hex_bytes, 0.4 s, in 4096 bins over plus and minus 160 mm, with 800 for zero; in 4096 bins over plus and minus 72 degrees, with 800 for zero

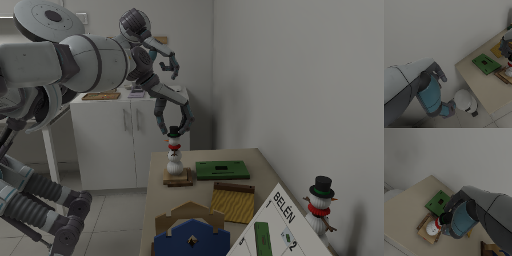R -67 328 929, -1 100 -1, 98 1 19, 37, tips 21 29 153, 34 86 154, 9 86 154. L -124 199 1231, 0 100 1, -100 0 -1, 41, tips 22 -16 147, 22 -101 148, 9 -54 93. Base. Camera 522, 0 33 94, 100 1 0

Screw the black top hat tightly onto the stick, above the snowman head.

80480C7FB8037FE493B12800800800800800800800800800800800800800800800A74800800800800800800800800800800800800
